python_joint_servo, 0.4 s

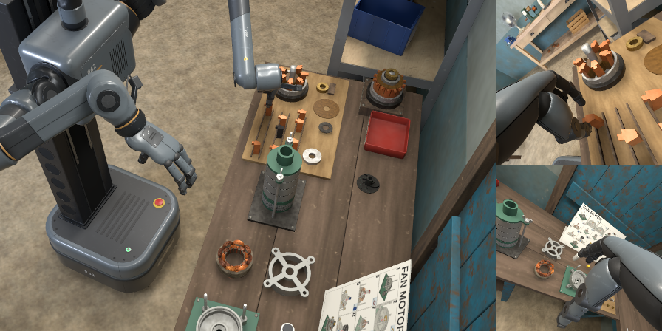R joints 39 101 0 128 96 -86 48, 478 -288 1185, 0 0 -100, 100 0 0, 96, tips 17 -13 122, 29 106 123, 6 107 125, -18 107 121. L joints 112 60 -125 112 103 -88 172, 506 283 887, -1 0 -100, 39 -92 0, 18, tips 17 -23 123, 26 -70 125, 6 -44 75, -13 -40 67. Torso joints 592. Base. Camera 879 -875 2143, -21 56 -80, 91 41 5
right.servo_j([0.677, 1.767, 0.000, 2.231, 1.683, -1.496, 0.841])
right.gripper.move(0.096)
right.move_thumb(0.017, -0.013, 0.122)
right.move_index(0.029, 0.106, 0.123)
right.move_middle(0.006, 0.107, 0.125)
right.move_ring(-0.018, 0.107, 0.121)
left.servo_j([1.959, 1.042, -2.184, 1.954, 1.799, -1.538, 3.009])
left.gripper.move(0.018)
left.move_thumb(0.017, -0.023, 0.123)
left.move_index(0.026, -0.070, 0.125)
left.move_middle(0.006, -0.044, 0.075)
left.move_ring(-0.013, -0.040, 0.067)
torso.move(0.592)
base.move(0.000, 0.000, 0.000)

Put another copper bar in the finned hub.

right.servo_j([0.667, 1.769, 0.008, 2.232, 1.684, -1.493, 0.841])
left.servo_j([1.949, 0.997, -2.232, 1.944, 1.787, -1.472, 3.013])
left.gripper.move(0.011)
left.move_thumb(0.017, -0.027, 0.123)
left.move_index(0.026, -0.063, 0.125)
left.move_ring(-0.013, -0.041, 0.066)
